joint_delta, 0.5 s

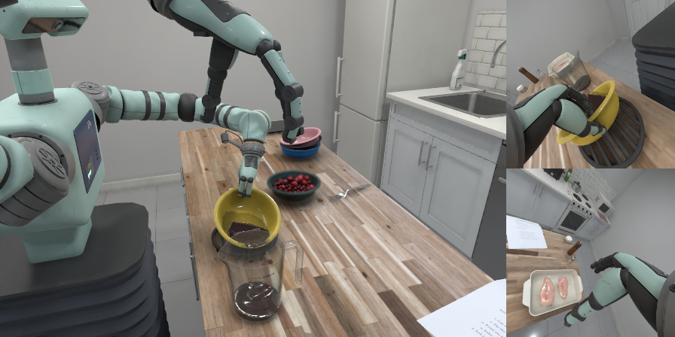R joints 32 133 -2 104 -111 109 -153, 337 -459 468, 0 0 -100, 67 -74 0, 81, tips 13 -10 103, 18 89 104, 3 90 105. L joints 70 41 -65 90 -92 81 119, 412 31 114, -26 4 -97, 12 99 1, 3, tips 12 -18 106, 17 -34 92, 5 -33 91. Torso joints 334. Camera 271 -773 561, 20 89 -41, 97 -23 -4

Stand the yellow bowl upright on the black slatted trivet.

R501500499501500500500500 L432527544524536453443497t502465488i498512488m502509489
